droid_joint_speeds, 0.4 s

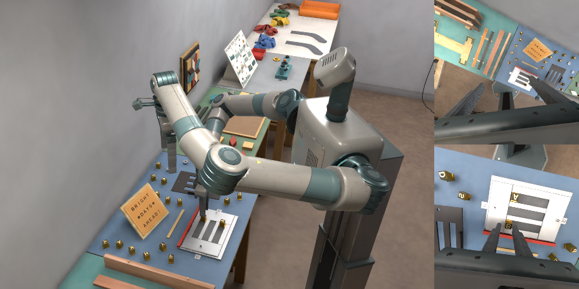R joints 40 61 -76 125 -127 78 95, 394 -316 68, 0 0 -100, 51 86 1, 32. L joints 107 1 -80 78 105 -103 81, 569 -103 544, 0 0 -100, 0 -100 0, 128. Torso joints 935. Base. Camera 729 989 1359, -23 -79 -57, -96 26 3

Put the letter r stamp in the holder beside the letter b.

[0.08, 0.40, -0.26, 0.09, 0.01, -0.34, -1.45, 0.72, 0.00, 0.00, 0.00, 0.00, 0.00, 0.00, 0.00, 0.00, 0.000, 0.000, 0.000, 0.000]
